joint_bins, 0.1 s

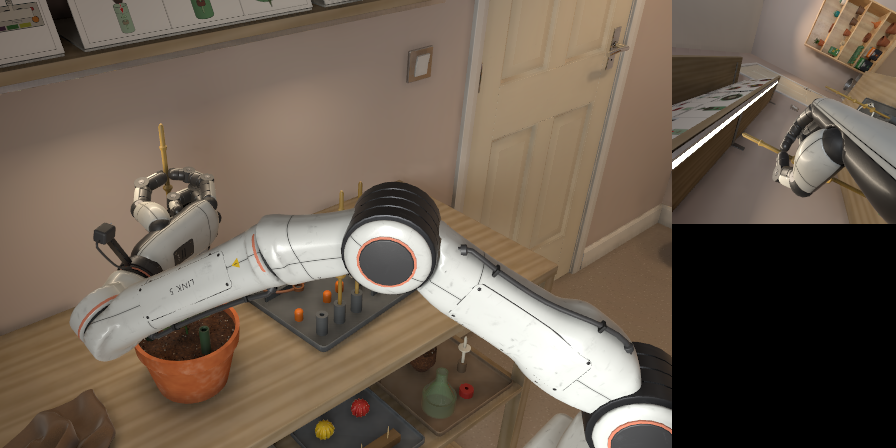R joints -34 50 72 124 -122 81, 792 164 384, 91 -35 24, -36 -93 1, 0, tips 24 52 155, 26 74 157, 10 64 89, -15 61 80, -31 60 72. Torso joints 526. Camera -91 653 887, 61 -60 -52, -70 -71 1

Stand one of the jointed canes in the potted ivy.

124 133 117 126 129 120 0 128 128 128 128 128 128 128 128 128 128 128 128 128 128 128 128
